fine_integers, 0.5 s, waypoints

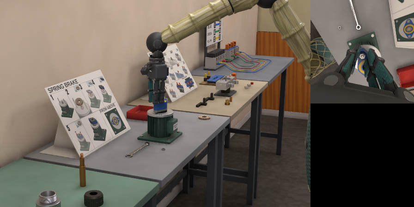R 797 -110 181, 1 1 -100, 65 -76 0, 22. Camera 413 1890 680, 19 -95 -25, -98 -19 0
79731,-10970,18116,-29437,-10868,-118,2199

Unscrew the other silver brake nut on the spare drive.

79734,-10952,18116,-29618,-10349,-119,0
